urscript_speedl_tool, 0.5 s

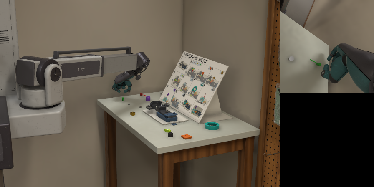R -101 690 2425, 2 94 33, -100 0 6, 3, tips 17 32 104, 18 64 105, 7 36 87, -9 31 78, -19 32 70. Base. Camera 733, 0 28 96, 100 0 0

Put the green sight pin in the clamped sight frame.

speedl(in_tool([0.001, -0.007, 0.024, -0.01, -0.01, -0.01]), a=5)
rq_move(247)
set_thumb([0.000, 0.000, 0.000])
set_index([0.000, 0.000, 0.000])
set_middle([0.000, 0.000, 0.000])
set_ring([0.000, 0.000, 0.000])
set_little([0.000, 0.000, 0.000])
set_base([0.000, 0.000, 0.000])
